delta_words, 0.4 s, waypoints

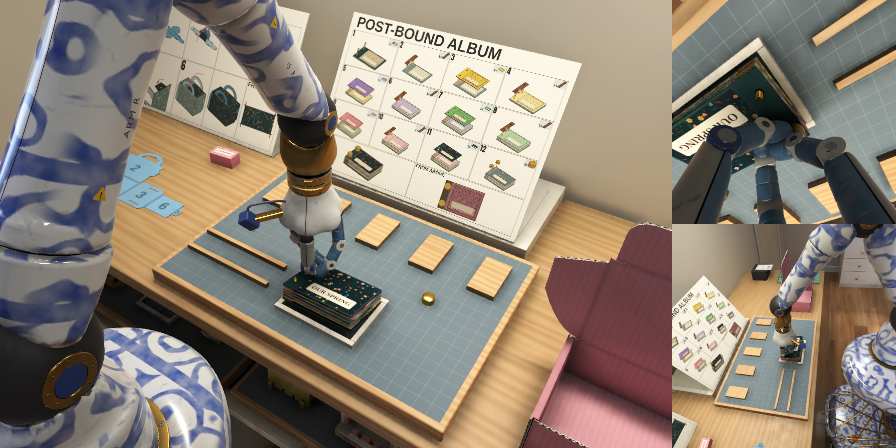R -35 591 627, 0 100 -1, 13 1 99, 6, tips 0 -1 140, -14 1 133, -10 -15 140. Base. Camera 658, 0 63 78, 100 0 0

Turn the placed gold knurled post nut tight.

R down 1 away 6 tipaway 0 close 5t500486505i523510510m500514503 B500500500
